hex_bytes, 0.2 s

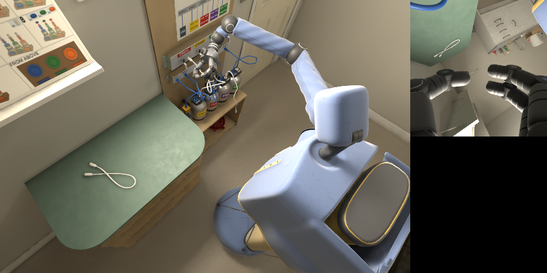R 16 826 810, -35 33 -88, 70 -53 -48, 26, tips 0 -25 158, 15 23 160, -15 24 160. Base. Camera 1950, 4 88 48, 100 -5 0

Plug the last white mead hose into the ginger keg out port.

7DE676A6F96A9E4938D4D800800800800800800800800800800800800
